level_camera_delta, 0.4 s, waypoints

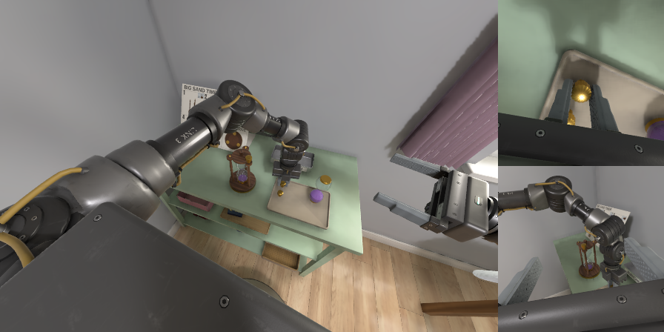R 285 266 201, -76 7 65, 64 -8 76, 110. L 155 623 441, 0 100 0, 99 0 -17, 24. Camera 1450, 0 75 66, 100 0 0

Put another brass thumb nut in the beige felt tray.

R500500500 L500500500500500500516
